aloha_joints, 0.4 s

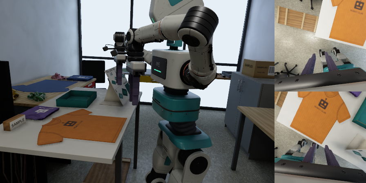R joints 123 58 -95 130 -62 96 73, 307 -215 243, 1 0 -100, 0 -100 0, 40. L joints 136 45 -110 128 -56 83 75, 308 162 242, 0 0 -100, 0 -100 0, 40. Torso joints 397. Base. Camera 506 936 480, -26 -94 -24, -97 25 4
[2.379, 0.787, -1.917, 2.231, -0.974, 1.451, 1.308, 0.32, 2.146, 1.017, -1.654, 2.273, -1.081, 1.680, 1.272, 0.31, 0.397, 0.000, 0.000, 0.000]

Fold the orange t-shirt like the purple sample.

[2.378, 0.788, -1.917, 2.231, -0.974, 1.451, 1.308, 0.32, 2.145, 1.016, -1.654, 2.272, -1.081, 1.680, 1.272, 0.31, 0.397, 0.013, 0.000, -0.048]
